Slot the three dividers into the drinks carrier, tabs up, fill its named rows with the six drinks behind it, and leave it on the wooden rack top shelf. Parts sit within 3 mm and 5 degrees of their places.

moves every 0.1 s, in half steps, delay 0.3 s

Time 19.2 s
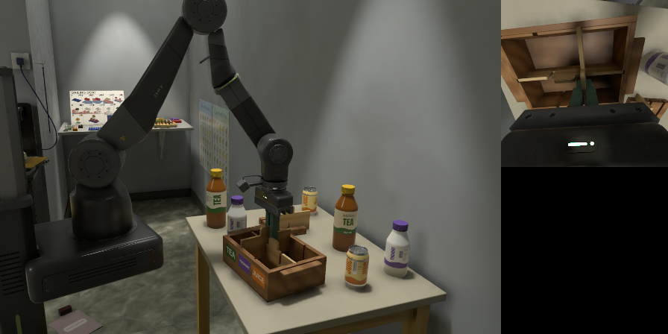C515 R516611490500600500449500586005e472471498

hold
hold
hold
hold
R498500499500500500517
hold
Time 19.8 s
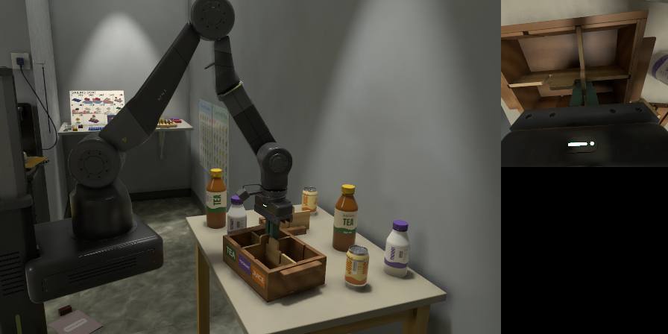C515 R516615490500600500449500586005e476473499

hold
hold
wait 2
R497486501
R497464501
R498448503500500500522
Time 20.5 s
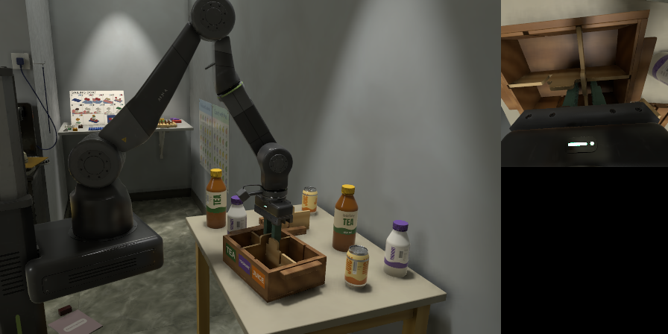C515 R516615490500600500449500586022e476474499

R500440507
R507440523500502500500
R517446550500506500500
R525462575500508500500
R530484587500508500500
